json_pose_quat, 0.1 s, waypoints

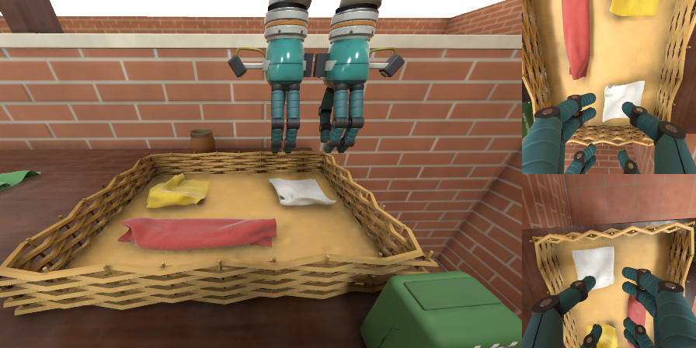R 515 -130 161, 0 0 -100, -100 -1 0, 37, tips 0 -27 146, 12 26 147, -12 26 147. L 512 -36 161, 1 0 -100, 100 2 1, 36, tips 0 27 146, 12 -26 147, -12 -26 147. Base. Head 0 29. Camera 199 -1 260, 88 0 -48, 0 -100 0
{"right": {"position": [0.515, -0.130, 0.161], "rotation": [0.001, -0.710, 0.704, -0.001], "gripper": 0.037, "thumb": [0.000, -0.027, 0.146], "index": [0.012, 0.026, 0.147], "middle": [-0.012, 0.026, 0.147]}, "left": {"position": [0.512, -0.036, 0.161], "rotation": [0.003, 0.702, 0.713, 0.002], "gripper": 0.036, "thumb": [0.000, 0.027, 0.146], "index": [0.012, -0.026, 0.147], "middle": [-0.012, -0.026, 0.147]}, "base": [0.000, 0.000, 0.000], "head": [0.000, 0.499]}

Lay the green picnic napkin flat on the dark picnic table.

{"right": {"rotation": [0.006, -0.709, 0.705, -0.005], "gripper": 0.036}, "left": {"rotation": [0.004, 0.702, 0.712, 0.004]}, "base": [0.000, 0.003, 0.000], "head": [0.000, 0.502]}
